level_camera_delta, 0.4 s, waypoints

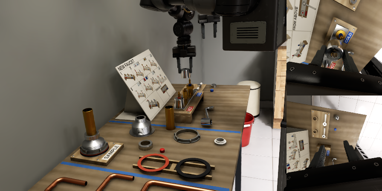R 341 237 1565, 0 100 0, 100 0 -2, 50. L 175 368 1375, -1 100 -1, 98 0 -22, 45. Base. Camera 553, -3 33 94, 99 10 0

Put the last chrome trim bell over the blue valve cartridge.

R500500500500500500500 L524511522501500500490 B500500500
